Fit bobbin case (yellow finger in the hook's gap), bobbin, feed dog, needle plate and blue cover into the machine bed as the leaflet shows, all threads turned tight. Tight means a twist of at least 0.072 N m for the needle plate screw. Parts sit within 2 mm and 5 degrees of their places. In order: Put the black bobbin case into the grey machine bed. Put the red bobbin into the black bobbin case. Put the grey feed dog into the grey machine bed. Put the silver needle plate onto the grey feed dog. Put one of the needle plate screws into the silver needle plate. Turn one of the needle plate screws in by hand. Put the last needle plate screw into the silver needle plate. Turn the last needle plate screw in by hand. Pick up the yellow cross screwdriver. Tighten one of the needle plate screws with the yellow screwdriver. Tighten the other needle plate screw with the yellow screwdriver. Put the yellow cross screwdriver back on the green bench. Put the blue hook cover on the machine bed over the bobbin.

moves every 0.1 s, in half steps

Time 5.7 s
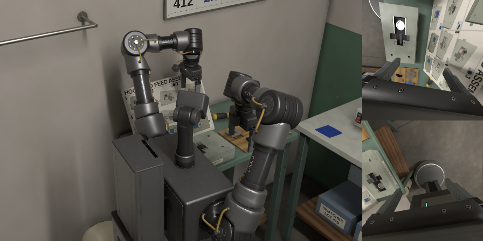C531 R559724591500600500547500412110e572651524 L515727691500600500453500588110e460660659

hold
R500498500 L500498500
R500492500e500492500 L500490500e500492500
R500482500e500482500 L500482500e500482500
R499472498e502470499 L500472500e498472501
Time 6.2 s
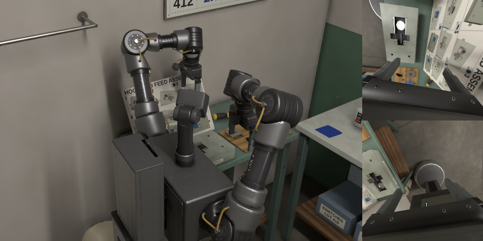C531 R560722591500600500547500412110e572650524 L515725691500600500453500588110e460658659

R499464498e502464499 L499464498e498464501
R500456500e500458500 L499456498e500458500
R500448500e496454499 L500448500e503452495
R500444500e491452497 L500444500e506450492
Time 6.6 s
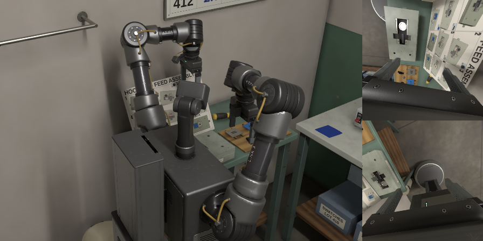C531 R559715591500600500547500412110e572641523 L515717691500600500453500588110e460650659

R500450500e495454497 L500450500e503452495
R499456498e500456500 L499456498e500456500
R500458500e502456499 L500458500e501456502
R500456500e500456500 L502456499e500456500
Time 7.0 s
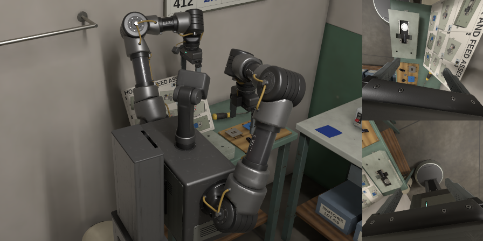C531 R559704591500600500547500412110e571632523 L515706691500600500453500588110e461641658

R500456500e500456500 L502456499e501456502
R499456498e502456499 L499456498e500456500
R502454499e500456500 L499454498e500456500
R502456499e500456500 L500454500e500456500
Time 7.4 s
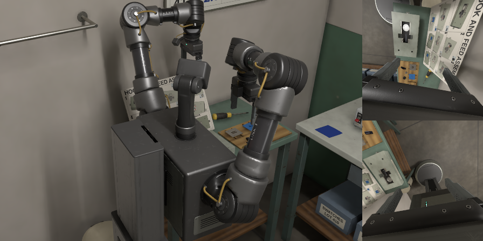C531 R559694591500600500547500412110e571623523 L515697691500600500453500588110e461632658

R500458500e500456500 L500458500e501456502
R500456500e500456500 L500456500e500456500
R500456500e500456500 L500456500e500456500
R499458498e502456499 L500456500e500456500
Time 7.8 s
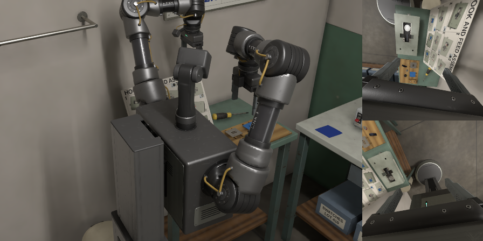C531 R560685591500600500547500412110e571614523 L515688691500600500453500588110e461623658

R499456498e502456499 L499456498e500456500
R500454500e500456500 L499454498e500456500
R500456500e500458500 L500458500e500458500
R500458500e500456500 L500458500e500458500
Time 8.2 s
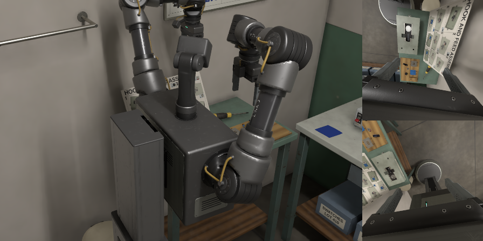C531 R559676591500600500547500412110e571605523 L515679691500600500453500588110e461614658

R500458500e500456500 L500458500e500456500
R500458500e503456501 L500456500e499456503
R499454498e500454500 L500452500e500454500
R499454498e500456500 L499454498e500456500
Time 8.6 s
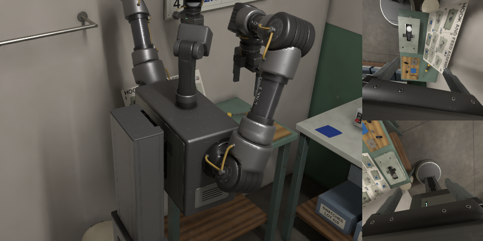C531 R559668591500600500547500412110e571596523 L515670691500600500453500588110e461605658

R500456500e500456500 L499458498e500456500
R500458500e503456501 L500458500e501456502
R500458500e503456501 L500458500e499456503
R500460500e504456501 L502460499e497458505
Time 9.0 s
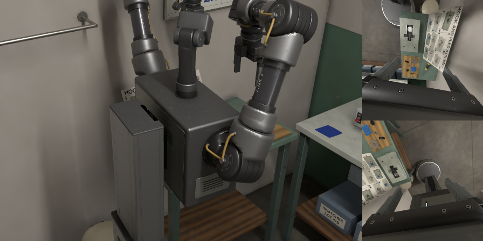C531 R559659591500600500547500412110e571587523 L515661691500600500453500588110e461596659

R502468499e507462502 L502468499e496464508
R502478499e504472501 L500478500e497474505
R500488500e502486499 L500488500e498488501
hold
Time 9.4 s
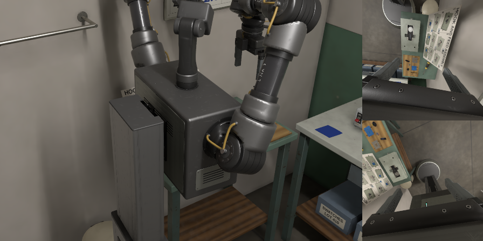C531 R560654591500600500547500412110e572581524 L515657691500600500453500588110e460590660

hold
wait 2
B500500499
B500500497
B500500494
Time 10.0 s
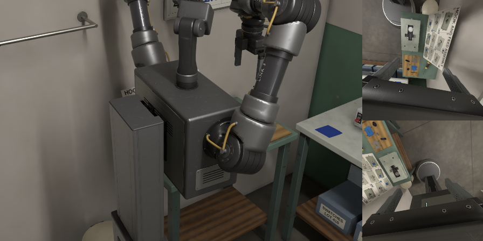C531 R560654591500600500547500412110e572581523 L516657691500600500453500588110e460590660

B500500493
R501500497 B500500492
B500500490
B500500488
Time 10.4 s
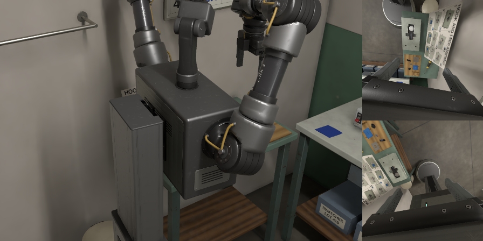C531 R561654589500600500545500410110e572581521 L519657691500600500455500589110e463590660

B500500488
B500500487
B500500486
B500500484
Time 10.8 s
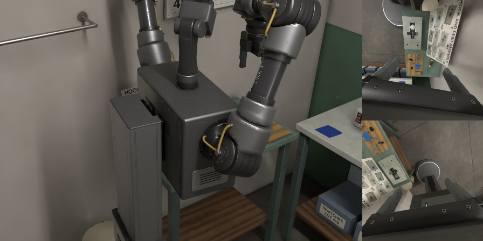C531 R562654587500600500541500409110e571581518 L525657690500600500458500591110e468590662

B500500484
B500500484
B500500483
B500500482
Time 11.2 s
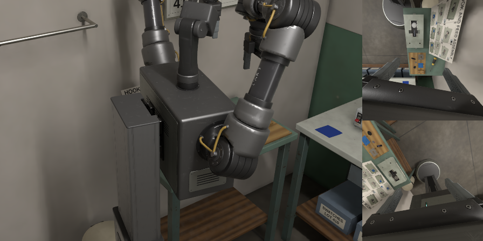C531 R565654583500600500536500407110e570581515 L533657688500600500464500593110e474590663

B500500482
B500500483
B500500483
B500500483
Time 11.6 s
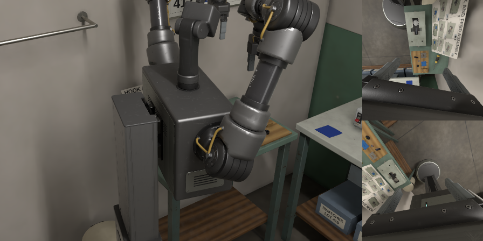C531 R567654580500600500531500405110e568581511 L541657686500600500469500595110e481590664

B500500483
B500500484
B500500485
B500500486
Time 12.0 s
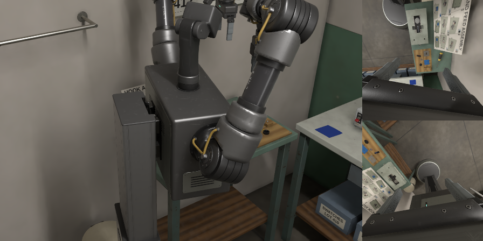C531 R569654576500600500527500404110e567581507 L548657684500600500473500596110e487590665

B500500488
B500500489
B500500490
B500500491
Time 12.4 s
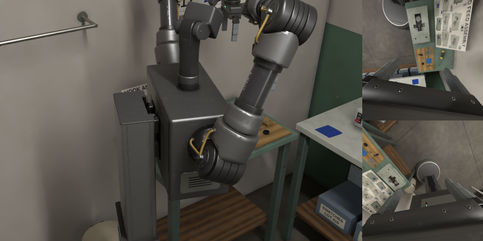C531 R570654574500600500523500403110e565581505 L553657682500600500477500597110e491590665

B500500492
B500500494
B500500496
hold
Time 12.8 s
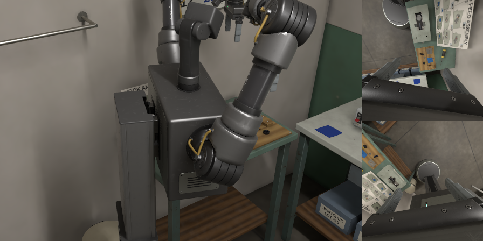C531 R571654572500600500521500402110e565581504 L555656681500600500479500598110e494590665

B500500499
hold
hold
hold
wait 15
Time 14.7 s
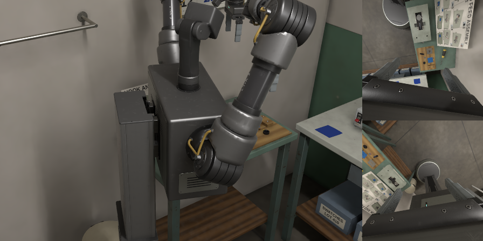C531 R571654572500600500521500402110e565581504 L556656681500600500479500598110e494590665

E490508
E465526
E432552
E400576
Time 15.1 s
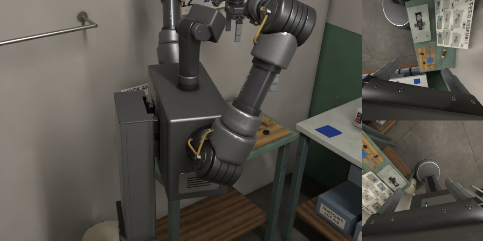C531 R571654572500600500521500402110e565581504 L556656681500600500479500598110e494590665

E382591
E380592
E395581
E425557
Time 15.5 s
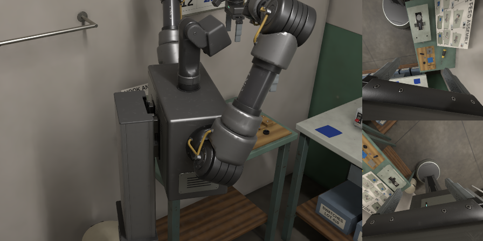C531 R571654572500600500521500402110e565581504 L556656681500600500479500598110e494590665

hold
hold
hold
hold
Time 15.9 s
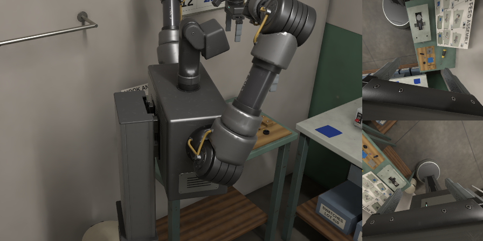C531 R571654572500600500521500402110e565581504 L556656681500600500479500598110e494590665

hold
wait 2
L500500500500488500500e500494492
L500500500500470500500e499490487
L500498498500446500500e499490485
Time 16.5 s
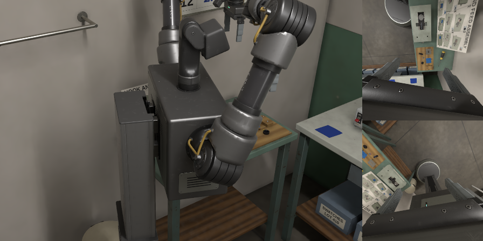C531 R571654572500600500521500402110e565581504 L556657681500600500465500594110e494589664

L500498498500426500500e499490485
L498500498500412500500
L498500500500406500500
L500500502500404500500
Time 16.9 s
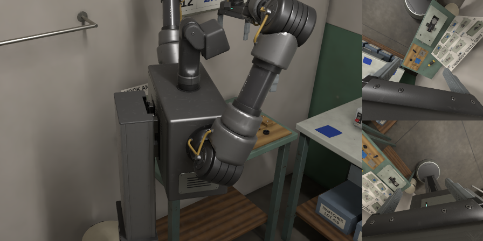C531 R571654572500600500521500402110e565581504 L555656680500600500417500556110e494589663

L499498504500420500500e505518526
L500498502500458500500
hold
hold
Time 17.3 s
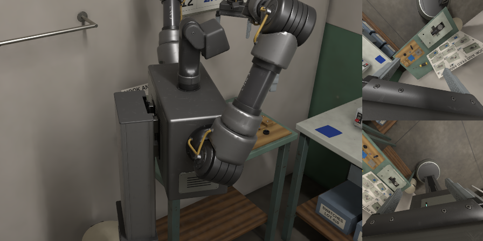C531 R571654572500600500521500402110e565581504 L555656681500600500405500531110e494591667

hold
L500498498500500500500
L500500500500502500500
L500500500500514500500e498494489
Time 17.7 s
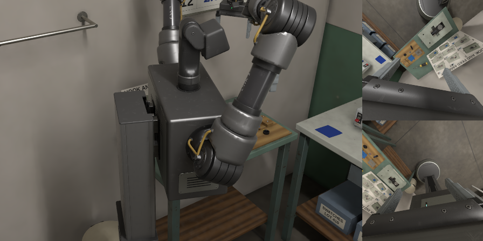C531 R571654572500600500521500402110e565581504 L555656681500600500405500533110e494591667

L500500500500532500500e496486479
L500498498500560500500
L498498498500582500500
L500500498500596500500
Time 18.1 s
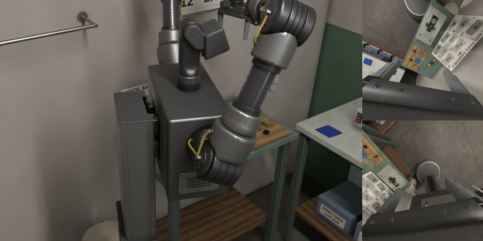C531 R571654572500600500521500402110e564581504 L555656681500600500430500571110e494589663

L500500500500602500500
L500500502500602500500
L500500500500604500500
L500500500500604500500e501496496
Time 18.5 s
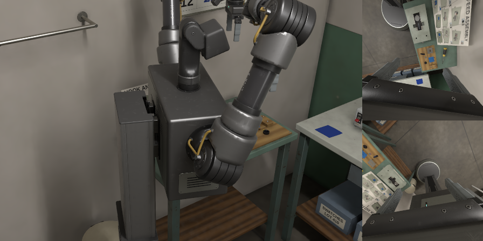C531 R571654572500600500521500402110e564581504 L555656681500600500495500600110e494587660

L500498498500604500500
L500500500500604500500e500502502
L498500500500602500500e500502502
L500500500500602500500e501502504
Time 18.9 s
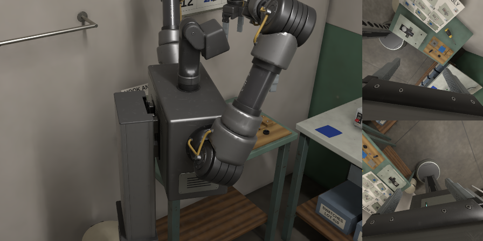C531 R571654572500600500521500402110e565581504 L555656681500600500563500578110e494587660

L500498500500604500500e502500500
L500500498500604500500
L500500498500604500500e500500500
L498500498500600500500e500502502
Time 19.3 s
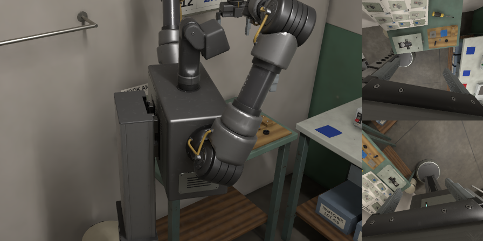C531 R571654572500600500521500402110e564581504 L556656681500600500599500515110e494586660

L500500500500594500500e499502504
L500500502500572500500
L500498500500548500500
L500500498500524500500
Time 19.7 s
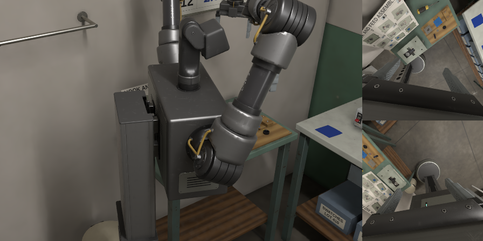C531 R571654572500600500521500402110e565581504 L555656681500600500595500470110e494586659

hold
L500500500
hold
hold
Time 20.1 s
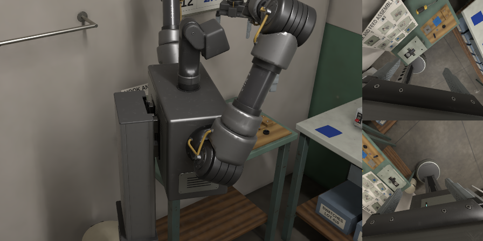C531 R571654572500600500521500402110e565581504 L555656681500600500595500469110e494586659

hold
hold
B498500500
B494500500
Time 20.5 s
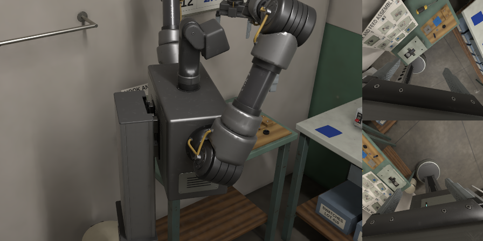C531 R571654572500600500521500402110e564581504 L555656681500600500595500469110e494586659

B492500500
L494498499
hold
B499500500
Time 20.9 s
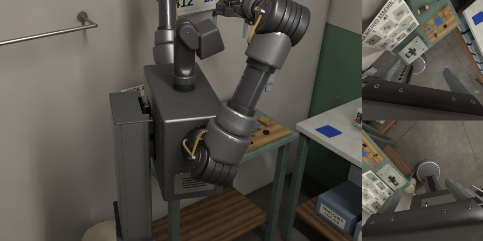C531 R567654572500600500521500402110e562581503 L552656680500600500595500469110e491586659

B497500500
B496500500
B496500500
B495500500
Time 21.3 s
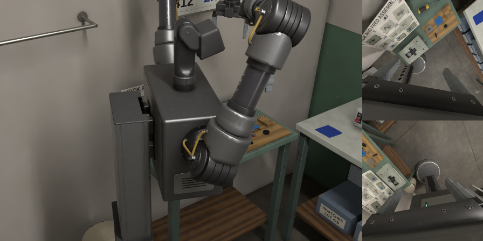C531 R567654571500600500521500402110e561581503 L551656680500600500595500469110e490586658

B494500500
B494500500
B493500500
B492500500
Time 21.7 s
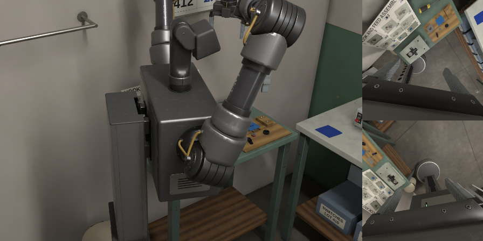C531 R564654571500600500521500402110e558581502 L549656680500600500595500469110e487586658

B491500500
B491500500
B491500500
B490500500
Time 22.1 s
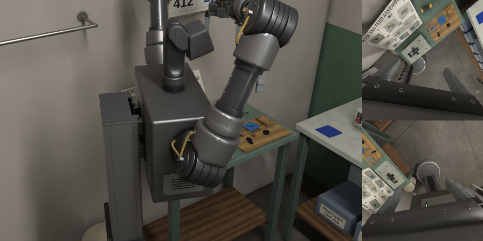C531 R560654570500600500521500402110e554581501 L544656679500600500595500469110e483586657

B490500500
B490500500
B489500500
B489500500
